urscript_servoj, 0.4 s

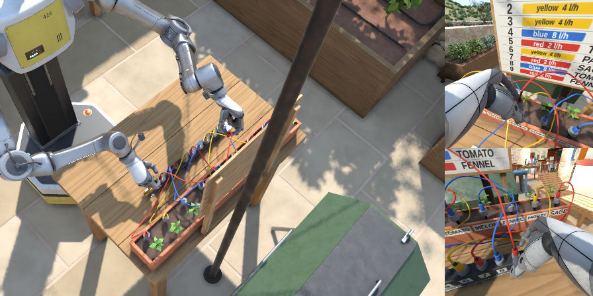R joints 53 28 -81 94 8 -65 139, 682 32 66, 25 53 -81, 87 -50 -6, 13, tips 16 30 122, 18 72 124, 6 46 80, -11 44 71. L joints 38 42 -26 97 28 -69 86, 787 287 234, 33 -47 -82, -82 -58 0, 0, tips 18 -41 122, 18 -65 124, 7 -49 67, -11 -47 60. Torso joints 785. Base. Camera 1230 -450 1708, -25 41 -88, 72 69 11
servoj([0.9253, 0.4931, -1.4137, 1.6476, 0.1462, -1.1403, 2.4314]) # right
rq_move(222) # right
set_thumb([0.016, 0.030, 0.122]) # right
set_index([0.018, 0.072, 0.124]) # right
set_middle([0.006, 0.046, 0.080]) # right
set_ring([-0.011, 0.044, 0.071]) # right
servoj([0.6657, 0.7246, -0.4621, 1.6956, 0.4810, -1.2018, 1.4957]) # left
rq_move(255) # left
set_thumb([0.018, -0.041, 0.122]) # left
set_index([0.018, -0.065, 0.124]) # left
set_middle([0.007, -0.049, 0.067]) # left
set_ring([-0.011, -0.047, 0.060]) # left
set_torso([0.785])
set_base([0.000, 0.000, 0.0000])

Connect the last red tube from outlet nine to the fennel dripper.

servoj([0.9569, 0.6610, -1.3728, 1.9037, 0.2226, -1.2405, 2.4111]) # right
rq_move(221) # right
set_thumb([0.017, 0.030, 0.122]) # right
set_index([0.018, 0.071, 0.123]) # right
set_middle([0.006, 0.047, 0.080]) # right
set_ring([-0.011, 0.043, 0.071]) # right
servoj([0.6666, 0.7210, -0.4644, 1.6971, 0.4762, -1.2045, 1.4992]) # left
set_thumb([0.022, -0.055, 0.115]) # left
set_index([0.021, -0.054, 0.119]) # left
